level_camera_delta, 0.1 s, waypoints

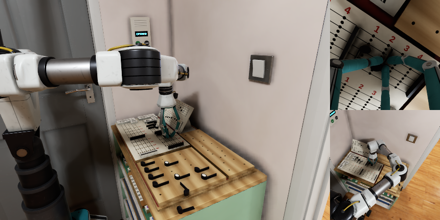R -4 424 827, 2 100 0, 45 -1 -89, 9, tips 0 -11 198, 9 6 200, -9 6 199. Base. Camera 1249, -2 34 94, 100 5 0

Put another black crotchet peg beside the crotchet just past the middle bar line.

R500484500500500500502t500500500i499499500m500499500 B500500500
